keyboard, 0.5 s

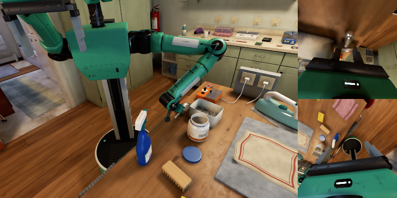R -219 98 369, 0 100 0, -100 0 -9, 110. L 151 651 806, 39 77 51, -80 0 61, 36. Camera 699, -3 56 83, 100 6 0

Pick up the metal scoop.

L> d10 f26 w11
